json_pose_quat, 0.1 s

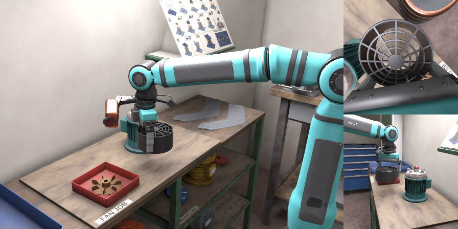R 562 125 119, 0 0 -100, -79 61 0, 109. Camera -101 936 654, 52 -76 -39, -82 -58 2
{"arm": {"position": [0.562, 0.125, 0.119], "rotation": [0.000, -0.441, 0.897, 0.000], "gripper": 0.109}}

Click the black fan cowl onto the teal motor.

{"arm": {"position": [0.565, 0.107, 0.188], "rotation": [0.000, -0.480, 0.877, 0.000], "gripper": 0.100}}
